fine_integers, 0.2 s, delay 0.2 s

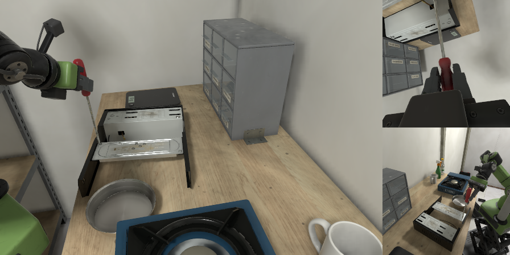R 24 405 1102, -36 75 -55, -90 -43 0, 24. Camera 563 84 1335, -48 69 -54, 83 56 -2
2363,40483,110213,-20220,12791,10896,2373

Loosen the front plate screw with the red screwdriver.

2358,40723,110503,-20304,12857,10819,0
